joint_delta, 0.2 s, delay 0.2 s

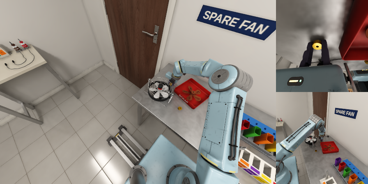R joints -20 59 29 77 -47 61 -136, 563 365 16, 0 0 -100, -6 -100 0, 23. Torso joints 486. Camera -7 232 661, 42 38 -83, 67 -74 0

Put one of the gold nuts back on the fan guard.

R500498500500500502499477
